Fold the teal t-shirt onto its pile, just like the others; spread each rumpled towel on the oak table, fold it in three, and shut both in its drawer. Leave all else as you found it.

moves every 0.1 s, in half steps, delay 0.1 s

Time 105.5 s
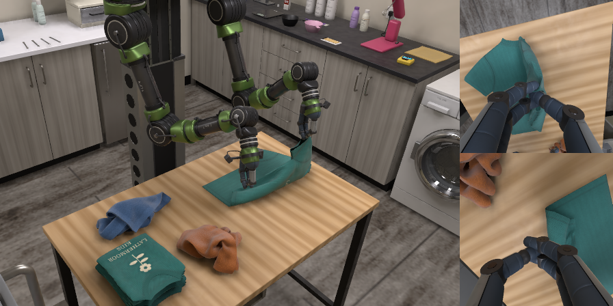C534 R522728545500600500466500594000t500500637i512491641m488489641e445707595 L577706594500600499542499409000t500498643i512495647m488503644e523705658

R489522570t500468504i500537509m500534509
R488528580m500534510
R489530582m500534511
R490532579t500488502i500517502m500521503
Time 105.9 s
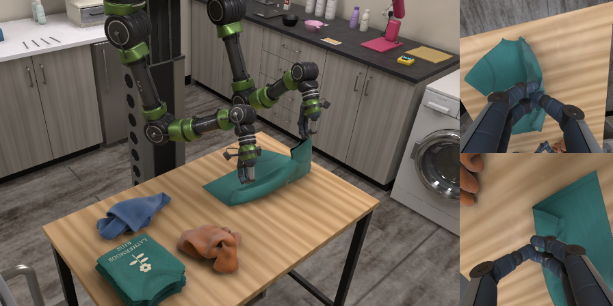C534 R521731554500600500466500594012t500480639i512511647m488507646e441709600 L577706594500600499542499409000t500498643i512495647m488503644e523705658

R492530571t500498502m500510500
R492530564t500502502i500502499
R495528553t500503502i500500499m500502499
R495528541t500503502i500499499m500500499
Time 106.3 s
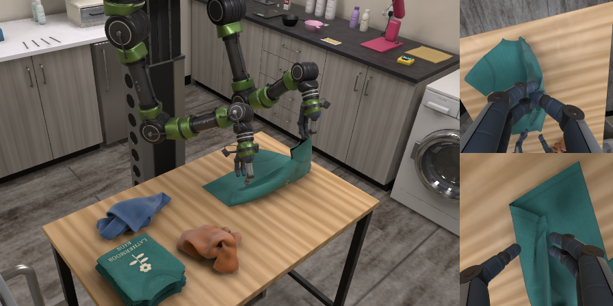C534 R520736566500600500466500594041t500469642i512528649m488526649e436710604 L577706594500600499542499409000t500498643i512495647m488503644e523705658

R497528530i500499499
R500528523i500499499m500499499
R502526518t500501501
R501526513t500501501
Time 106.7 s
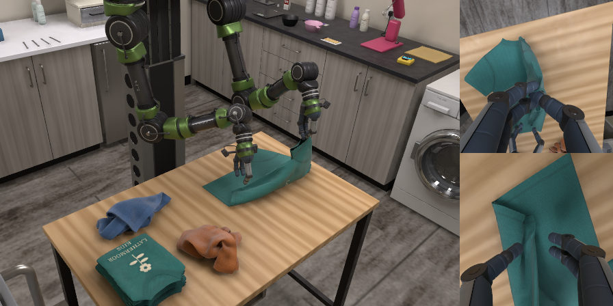C534 R520740572500600500466500594037t500472644i512526647m488526648e433711606 L577706594500600499542499409000t500498643i512495647m488503644e523705658

R500524512
R501524509
R501522506t500501501i500499500
R499522503
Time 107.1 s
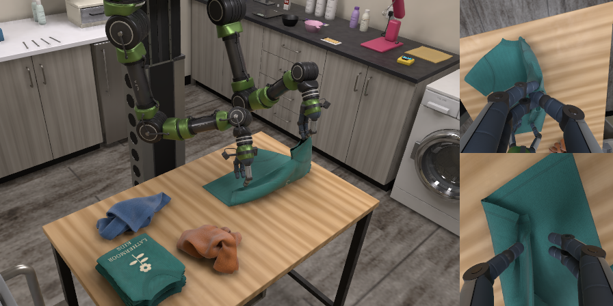C534 R520745574500600500466500594036t500473645i512526647m488526647e432711606 L577706594500600499542499409000t500498643i512495647m488503644e523705658

R500520500
R499520498
R500518496
R501516494
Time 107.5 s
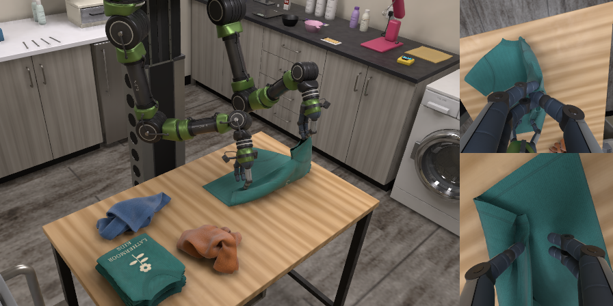C534 R521748574500600500466500594035t500473646i512525647m488526647e432711606 L577706594500600499542499409000t500498643i512495647m488503644e523705658

R500514493
R502512492
R502510492
R500506493
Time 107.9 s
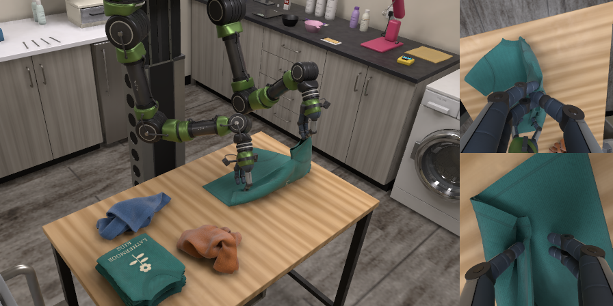C534 R521751573500600500466500594035t500473646i512525647m488526647e432711606 L577706594500600499542499409000t500498643i512495647m488503644e523705658

R500504496
hold
R499500498
hold
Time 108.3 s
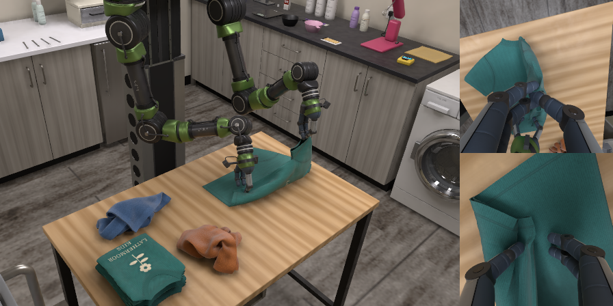C534 R521752572500600500466500594035t500473646i512525647m488526647e432711606 L577706594500600499542499409000t500498643i512495647m488503644e523705658

hold
hold
R498500501
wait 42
R499502498t500505500i500495500m500495500
R500504496t500506500i500494500m500494500
Ri500494500m500494500
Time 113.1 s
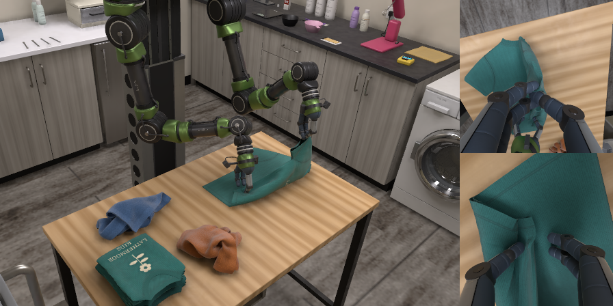C534 R521752571500600500466500594033t500474646i512524647m488525647e432711606 L577706594500600499542499409000t500498643i512495647m488503644e523705658

R501502494t500506500i500494500m500494500
R501500494t500506500i500494500m500494500
R501500494t500506500i500494500m500494500
R501498494t500506500i500494500m500494500
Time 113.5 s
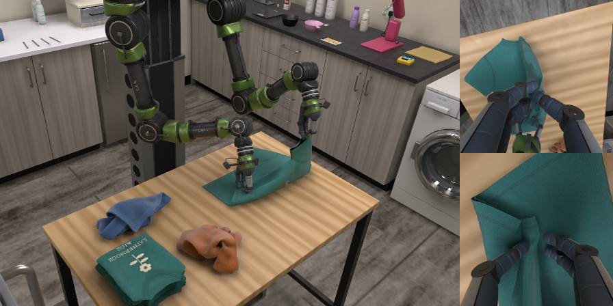C534 R522753570500600500466500594019t500481646i512517647m488518647e432711606 L577706594500600499542499409000t500498643i512495647m488503644e523705658

R501498494t500506499i500494499m500494499
R500498493t500506499i500494499m500494499
Rt500506500i500494500m500494500
R499500494i500495500m500495500
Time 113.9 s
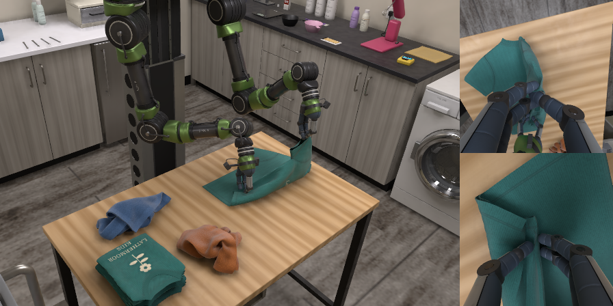C534 R522753569500600500466500594006t500488645i512511647m488511647e433711605 L577706594500600499542499409000t500498643i512495647m488503644e523705658

R500500496t500504500i500495500m500495500
Rt500506500i500494500m500494500
Ri500494500m500494500
Rt500506499i500494499m500493499
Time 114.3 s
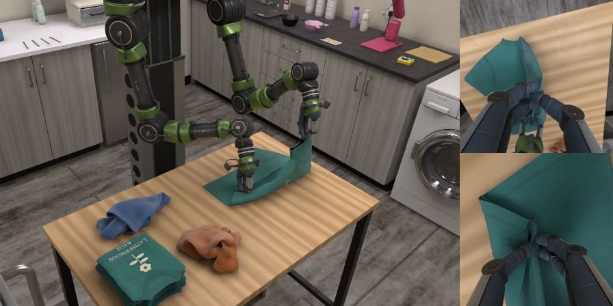C534 R522753568500600500466500594000t500492646i512506647m488507647e433711605 L577706594500600499542499409000t500498643i512495647m488503644e523705658

Rt500514493i500488494m500488494
Rt500526484i500478488m500478488
Rt500534476i500471483m500471483
hold
Rt500533478i500473484
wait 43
R497492499
R496486498
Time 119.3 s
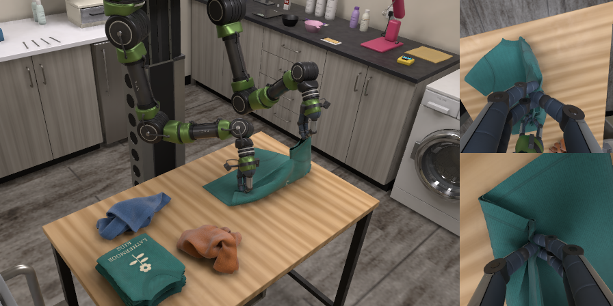C534 R522753568500600500466500594000t500494645i512504647m488505648e433711605 L577706594500600499542499409000t500498643i512495647m488503644e523705658

R495476496
R494468494
R493460493
R493454488
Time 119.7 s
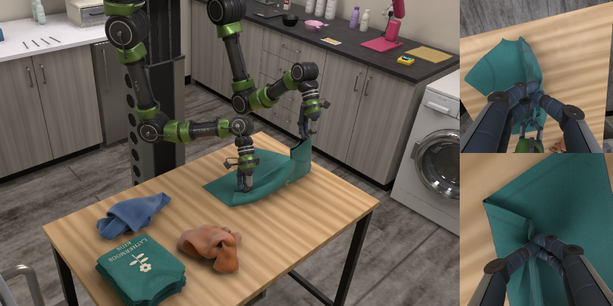C534 R522750568500600500466500594000t500494645i512504647m488505648e433711605 L577706594500600499542499409000t500498643i512495647m488503644e523705658

R492450484
R493446481 L500500500
R494444475
R497442472
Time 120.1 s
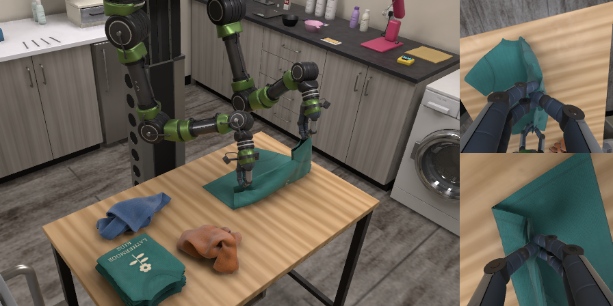C534 R521743566500600500466500594000t500494645i512504647m488505648e435710604 L577706594500600499542499409000t500498643i512495647m488503644e523705658

R500442465 L500500500
R499444461 L501500497
R503448458
R505454455 L501500497
